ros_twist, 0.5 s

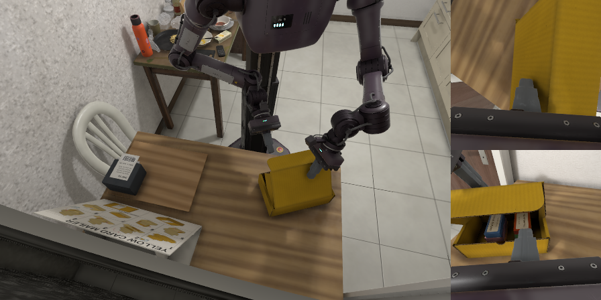R 342 -86 151, 91 4 -40, 4 -100 0, 0. L 478 14 167, 25 -33 -91, -97 -3 -25, 0. Base. Camera 804 -309 906, -55 6 -83, 18 98 -5

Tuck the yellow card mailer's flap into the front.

right_twist: {linear: {x: 0.045, y: 0.111, z: 0.005}, angular: {x: -0.01, y: 0.36, z: 0.00}}
right_gripper: {position: 0.000}
left_twist: {linear: {x: -0.027, y: 0.000, z: -0.024}, angular: {x: 0.00, y: 0.00, z: 0.00}}
left_gripper: {position: 0.000}
cmd_vel: {linear: {x: 0.000, y: 0.000}, angular: {z: 0.000}}
